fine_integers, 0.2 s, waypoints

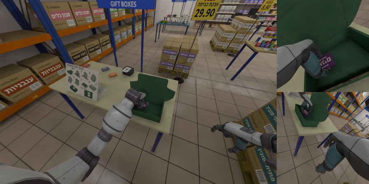R 402 -421 954, 1 -1 -100, 91 42 0, 58, tips 22 4 154, 22 112 155, 8 54 93. L 670 56 838, 1 0 -100, -98 20 -1, 35, tips 22 -19 153, 21 -94 155, 9 -55 78. Base. Head 8 45. Camera 164 11 1499, 70 10 -71, 14 -99 0
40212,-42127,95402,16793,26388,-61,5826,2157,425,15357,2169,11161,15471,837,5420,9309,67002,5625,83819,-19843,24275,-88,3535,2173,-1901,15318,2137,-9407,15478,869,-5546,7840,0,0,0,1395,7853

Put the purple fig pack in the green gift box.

40185,-42123,95383,16797,26394,-61,5845,2174,386,15355,2174,11186,15469,838,5422,9322,67107,5629,81519,-19858,24269,-179,2052,2247,-3079,15206,2350,-8292,15338,870,-5627,7846,0,-2,0,1400,7856
